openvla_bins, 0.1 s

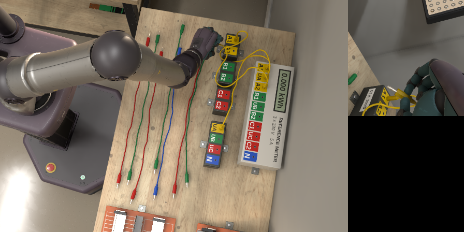R 131 -226 1372, 62 0 78, 8 -99 -6, 0, tips 18 36 106, 19 56 108, 7 45 63, -10 43 56, -22 42 51. Base. Camera 1435, -2 -20 -98

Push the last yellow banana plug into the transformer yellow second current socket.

137 126 125 122 149 109 1 128 128 128 128 128 128 128 128 128 128 128 128 128 128 128 128 128 128
